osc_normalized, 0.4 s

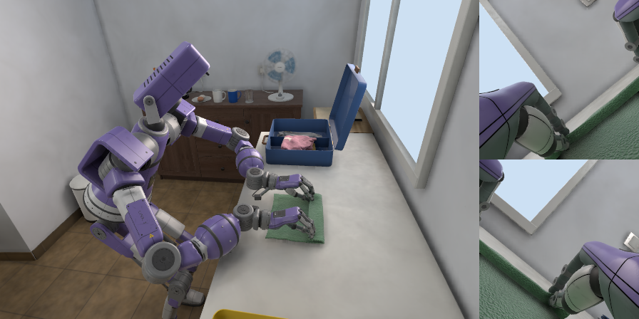R 653 -107 29, 75 1 -67, 66 12 74, 0, tips 16 41 125, 22 54 126, 2 49 125, -13 47 121. L 649 69 28, 74 2 -67, -67 10 -73, 0, tips 15 -38 125, 22 -53 126, 1 -50 125, -13 -47 122. Base. Camera 631 -801 690, -24 84 -49, 97 23 -7

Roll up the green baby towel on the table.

[0.001, -0.001, 0.000, 0.000, 0.000, 0.000, 1.00, -0.008, -0.078, 0.052, 0.003, 0.053, 0.024, -0.002, 0.039, 0.014, 0.000, 0.029, 0.000, 0.010, 0.004, 0.005, 0.000, 0.000, 0.000, 1.00, -0.012, 0.070, 0.046, 0.007, -0.059, 0.028, -0.002, -0.037, 0.016, 0.000, -0.032, 0.000, 0.000, 0.000, 0.000]
